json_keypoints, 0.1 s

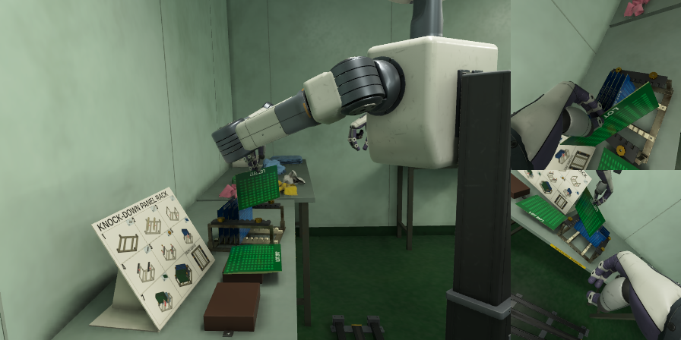R 480 -300 1174, 0 0 -100, 64 76 0, 11, tips 15 34 124, 23 60 125, 6 60 125, -10 40 66, -22 39 59. L 652 75 1119, -1 -1 -100, -99 -13 1, 0, tips 15 -41 124, 24 -53 125, 7 -52 125, -10 -42 56, -22 -42 51. Base. Camera -451 847 1336, 81 -56 -16, -58 -82 -5
{"right": {"points": [480.2, -299.7, 1294.2, 470.0, -311.7, 1174.2, 490.2, -287.7, 1174.2], "thumb": [14.6, 33.6, 124.0], "index": [23.2, 59.8, 125.2], "middle": [6.0, 60.1, 125.2], "ring": [-9.8, 40.4, 65.8], "little": [-21.6, 38.7, 59.5]}, "left": {"points": [653.1, 76.3, 1238.7, 641.8, 73.7, 1118.9, 661.6, 76.3, 1118.6], "thumb": [15.4, -41.3, 124.0], "index": [23.8, -53.0, 124.8], "middle": [7.0, -52.2, 125.0], "ring": [-10.5, -42.1, 56.3], "little": [-22.0, -41.7, 50.7]}, "base": [0.0, 0.0, 0.000]}

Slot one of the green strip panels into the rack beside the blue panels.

{"right": {"points": [480.1, -299.9, 1294.3, 469.8, -311.9, 1174.3, 490.2, -287.7, 1174.3], "thumb": [14.6, 33.7, 124.0], "index": [23.2, 60.1, 125.3], "middle": [6.0, 60.9, 125.3], "ring": [-9.8, 40.4, 65.4], "little": [-21.4, 38.6, 59.5]}, "left": {"points": [682.8, 50.0, 1236.0, 677.9, 47.2, 1115.7, 695.6, 56.6, 1116.4], "thumb": [17.4, -61.8, 115.5], "index": [21.5, -44.3, 121.6], "middle": [4.8, -41.7, 119.4], "ring": [-10.7, -42.3, 56.2], "little": [-21.2, -40.9, 51.2]}}
